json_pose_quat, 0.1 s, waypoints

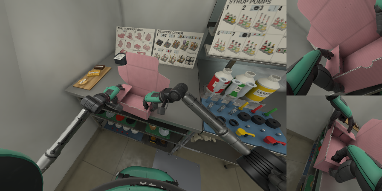R 434 20 56, 3 4 -100, 46 88 5, 9, tips 16 34 123, 23 56 124, 6 60 123, -10 42 59, -22 40 54. L 486 210 67, 38 -2 -93, -92 14 -38, 94, tips 14 1 125, 23 -108 123, 5 -107 123, -10 -42 59, -21 -40 53. Base. Head 7 42. Camera 115 16 508, 68 9 -73, 12 -99 -1
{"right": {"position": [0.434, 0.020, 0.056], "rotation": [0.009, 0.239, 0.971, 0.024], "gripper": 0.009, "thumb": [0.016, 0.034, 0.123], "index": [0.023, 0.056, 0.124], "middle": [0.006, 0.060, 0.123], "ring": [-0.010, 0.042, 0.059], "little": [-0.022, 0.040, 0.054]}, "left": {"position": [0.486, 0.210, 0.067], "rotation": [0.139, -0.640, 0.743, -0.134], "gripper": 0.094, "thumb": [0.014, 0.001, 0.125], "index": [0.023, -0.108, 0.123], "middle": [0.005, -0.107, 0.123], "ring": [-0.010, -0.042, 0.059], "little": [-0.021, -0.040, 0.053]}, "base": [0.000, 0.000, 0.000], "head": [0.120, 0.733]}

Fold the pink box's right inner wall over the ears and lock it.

{"right": {"position": [0.437, 0.023, 0.056], "rotation": [0.008, 0.239, 0.971, 0.026], "gripper": 0.000, "thumb": [0.017, 0.059, 0.113], "index": [0.022, 0.046, 0.120], "middle": [0.005, 0.051, 0.120]}, "left": {"position": [0.486, 0.210, 0.049], "rotation": [0.116, -0.638, 0.753, -0.107], "gripper": 0.078, "thumb": [0.015, -0.002, 0.126], "index": [0.023, -0.097, 0.127], "middle": [0.006, -0.094, 0.126]}, "head": [0.127, 0.729]}
